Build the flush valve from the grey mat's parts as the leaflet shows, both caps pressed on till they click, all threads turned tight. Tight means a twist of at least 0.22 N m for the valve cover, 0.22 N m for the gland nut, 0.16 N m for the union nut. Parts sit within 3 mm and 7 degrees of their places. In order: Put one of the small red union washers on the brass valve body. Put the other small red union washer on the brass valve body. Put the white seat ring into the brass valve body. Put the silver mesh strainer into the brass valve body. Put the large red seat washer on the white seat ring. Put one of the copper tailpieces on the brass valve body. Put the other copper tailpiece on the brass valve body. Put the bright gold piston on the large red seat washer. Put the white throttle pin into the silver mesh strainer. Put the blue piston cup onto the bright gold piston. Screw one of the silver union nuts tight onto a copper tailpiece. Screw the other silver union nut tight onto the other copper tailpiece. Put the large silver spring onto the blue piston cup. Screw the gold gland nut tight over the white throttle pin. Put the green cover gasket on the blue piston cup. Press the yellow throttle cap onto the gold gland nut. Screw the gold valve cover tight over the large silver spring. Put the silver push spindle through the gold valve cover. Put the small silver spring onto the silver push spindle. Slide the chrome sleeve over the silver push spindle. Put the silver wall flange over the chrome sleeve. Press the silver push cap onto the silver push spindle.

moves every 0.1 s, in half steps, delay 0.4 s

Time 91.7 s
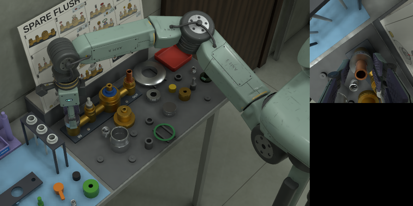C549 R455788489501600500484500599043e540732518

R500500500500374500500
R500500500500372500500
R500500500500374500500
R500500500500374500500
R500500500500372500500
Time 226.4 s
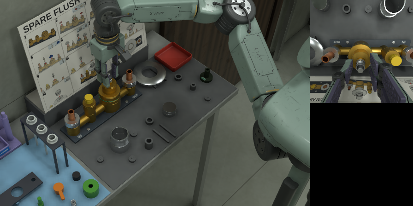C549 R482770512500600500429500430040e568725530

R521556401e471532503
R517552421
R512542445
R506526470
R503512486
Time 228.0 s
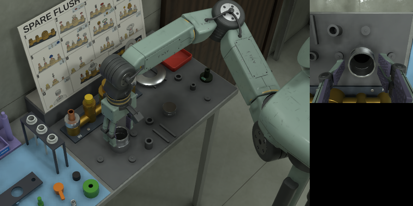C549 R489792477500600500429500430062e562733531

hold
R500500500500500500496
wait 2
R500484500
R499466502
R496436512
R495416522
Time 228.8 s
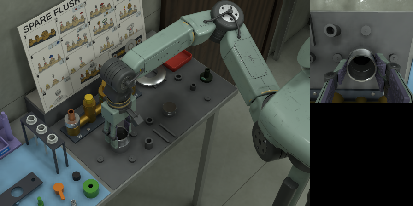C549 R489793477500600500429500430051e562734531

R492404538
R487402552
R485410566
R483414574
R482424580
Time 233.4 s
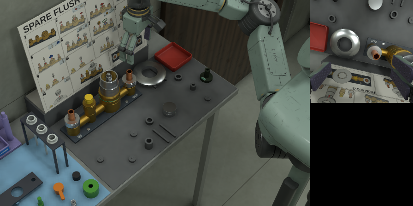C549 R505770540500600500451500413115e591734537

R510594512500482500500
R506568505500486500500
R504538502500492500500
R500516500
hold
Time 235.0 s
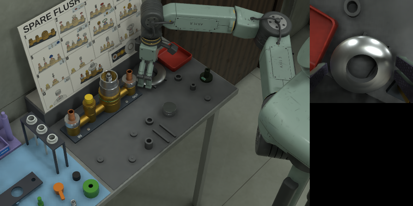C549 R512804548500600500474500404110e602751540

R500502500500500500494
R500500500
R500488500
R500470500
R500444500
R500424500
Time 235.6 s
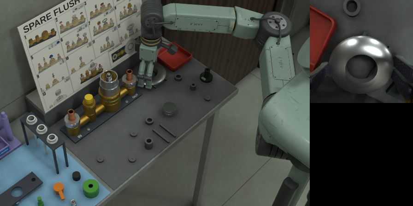C549 R512804548500600499473499404108e602751540

R496404498500502500500
R493394492500506500500
R475398474501516498500
R455412452501526498500
R438432435500532500500
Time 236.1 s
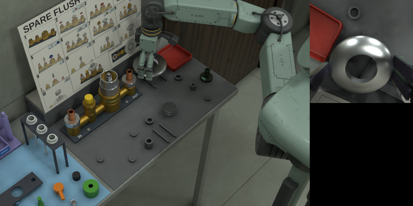C549 R512786548500600500473500404108e601743539

R432446426500534500500
R428460421500534500500
R423470417500534500500
R426484420500532500500
R432494426499528502500
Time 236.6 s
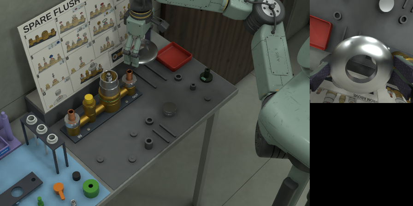C549 R501768536500600500452500412108e588730536

R447504444501522503500
R466512465499514502500
R486510484499508502500
hold
R500500500500500500500
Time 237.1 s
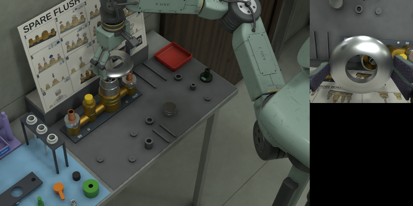C549 R483764517501600500431501428108e569724530

hold
R500500500
R500502500
R500512500
R500526500
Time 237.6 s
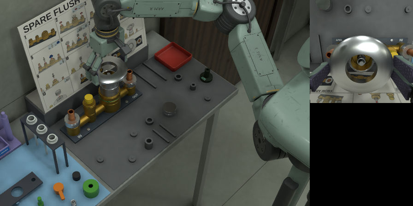C549 R481766514500600500429500430108e568725529

R502530501
R501524503
R499524502
R500530500
R500532500e504508504
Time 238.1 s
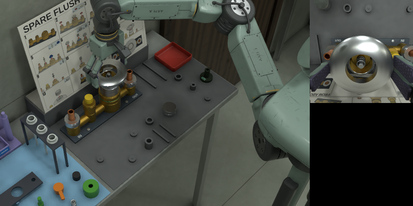C549 R481770514500600500429500430108e568726530

R500526500
R501516498
hold
hold
hold
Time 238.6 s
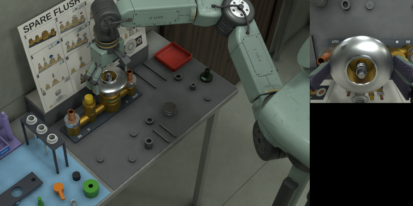C549 R481777515500600500429500430108e568729532

R499500502500500500510
R499500502500500500509
R500500500
hold
R503492499
R504476500
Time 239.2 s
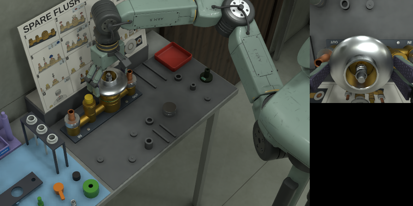C549 R481778515500600500429500430114e569729532

R521462499
R547452495
R577464490
R598488489
R607518487
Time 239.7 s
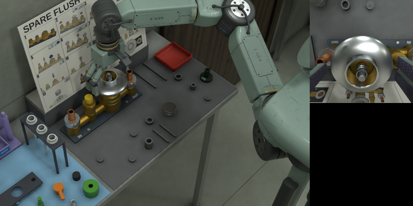C549 R481775514500600500429500430118e570727532

R606538489
R602552489498500499460
R596562488498500499460
R587574488499500497460e583532504
R570580490499500497460
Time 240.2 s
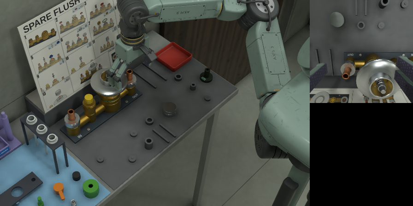C549 R503771512499600500429500430118e592727535

R548572493499500497460
R526556497498500499460
R510534498500500500466
R503516499
R500502500
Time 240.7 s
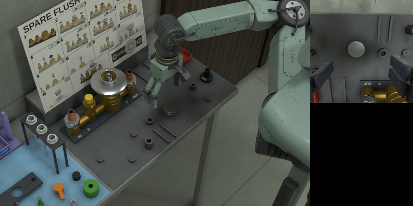C549 R525789509500600500429500430092e612736536

hold
hold
R500510500
R501520503
R502524501
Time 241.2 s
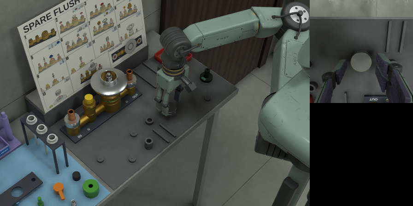C549 R527795509500600500429500430054e613738536

R500518500500500500483
R500510500
R500506500
hold
hold
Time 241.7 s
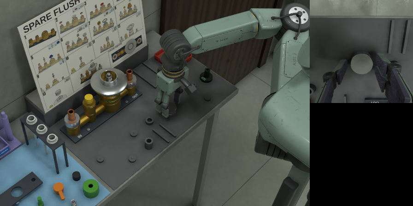C549 R527799509500600500429500430054e613740537

hold
R500500500500500500493
R500500500500500500504
hold
hold
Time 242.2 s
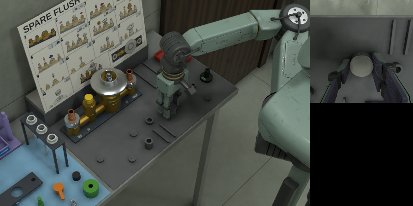C549 R527800509500600500429500430041e613740537

R497484501
R493464501
R479438503
R460418504
R440410508
R427410508
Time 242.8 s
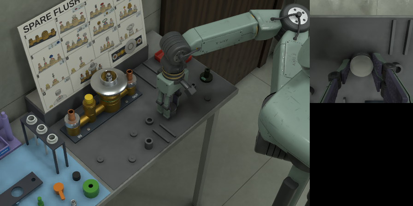C549 R527798509500600500429500430041e613738536

R419416509
R412418510
R408424510
R407434511e410464475
R402442511e407470471
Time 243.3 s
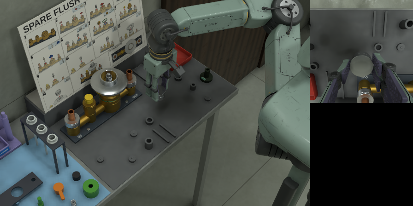C549 R514777511500600500429500430041e597728535

R407454511e410478470
R426476510
R450494506
R476504504
R492504503
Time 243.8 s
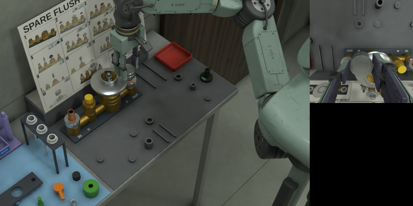C549 R488758514501600499429500430041e573720529

R499502502
hold
R500502500
R500512500
R502524501
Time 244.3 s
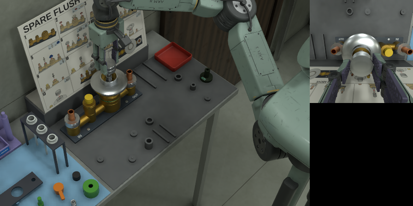C549 R481758514500600500429500430041e567720527

R501526503
R499522502
R498520499
R501520498
R500514500
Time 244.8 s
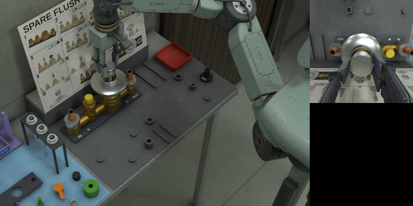C549 R481761515500600500429500430041e568722528

hold
R500500500
hold
R500500500500500500510
R500500500500500500509
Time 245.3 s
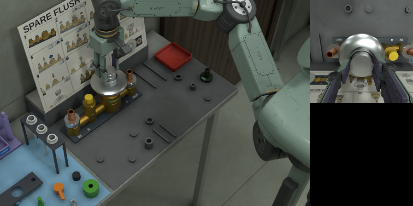C549 R481765515500600500429500430041e568724529

hold
hold
R500498500
R500484500
R500470500500500500477
R500474500
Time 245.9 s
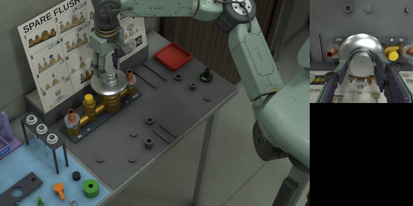C549 R481765515500600500429500430050e568724529

hold
R500500500
R500500500
hold
R500502500
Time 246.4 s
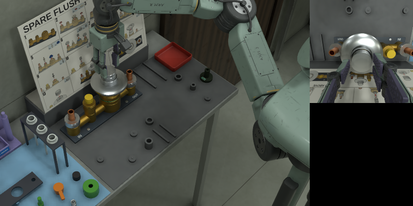C549 R481761515500600500429500430036e567722528

R500510500
R500520500
R500524500
R500528500
R499530502
hold
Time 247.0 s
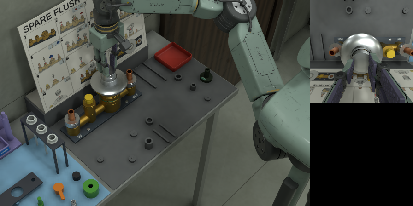C549 R481762515500600500429500430027e568723529

hold
R499512502
R499496502499500497522
R500492500
R500492500
hold
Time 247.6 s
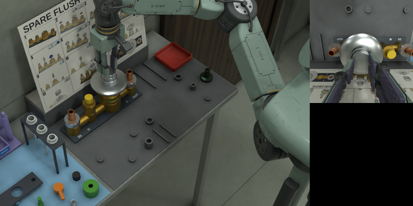C549 R481762515499600501429500430028e568723529

hold
R500500500
R500502500
R500512500
R500522500500500500487
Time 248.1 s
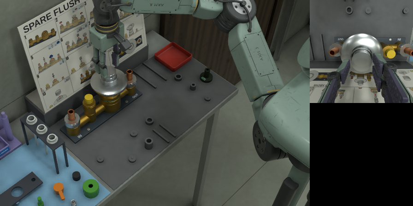C549 R481761515500600500429500430050e567722528

R500518500
R500510500
hold
hold
R500498500498500499493
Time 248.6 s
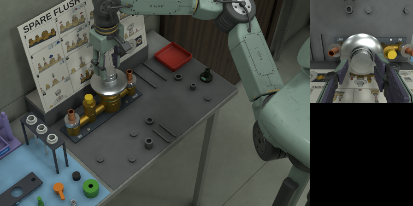C549 R481764515500600500429500430046e568724529

R500496500498500499504
hold
hold
hold
hold
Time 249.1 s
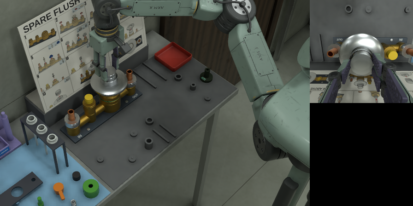C549 R481764515501600500429500430041e567724529

R500496500500500500510
R500496500500500500509
hold
hold
R500492500
R501476498
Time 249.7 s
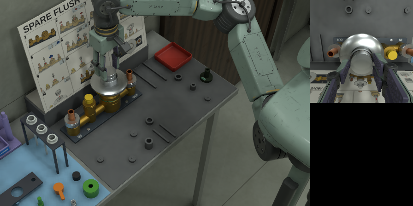C549 R481764515501600500429500430050e567723529

R505454494502500501519
R517430484
R531420471500500500500
R545426455e530456484
R546454454
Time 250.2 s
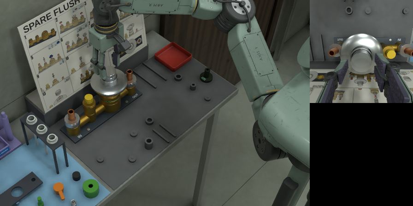C549 R481759514500600500429500430052e567721528

R533488465
R520508479
hold
hold
hold
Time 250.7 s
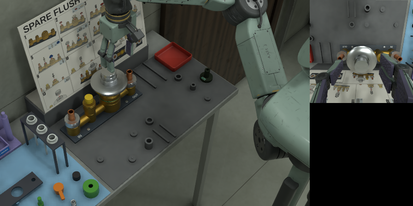C549 R490745505500600501429500430069e573713525

R500502500
hold
hold
hold
hold
hold
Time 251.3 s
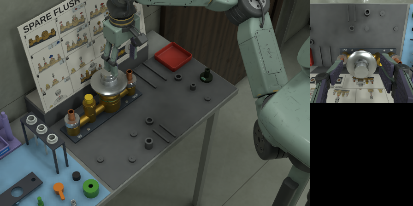C549 R491746504500600500429500430069e574713525

hold
hold
hold
hold
hold
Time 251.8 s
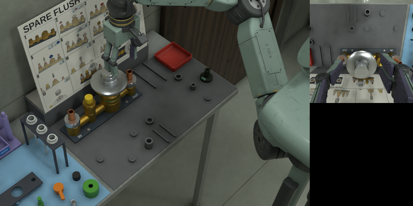C549 R491746504500600500429500430069e574713525

hold
hold
hold
hold
hold
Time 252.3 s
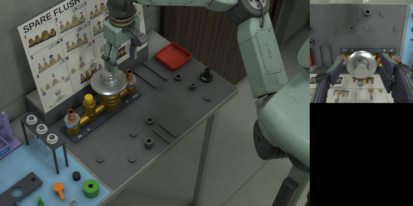C549 R491746504500600500429500430069e574713525

done
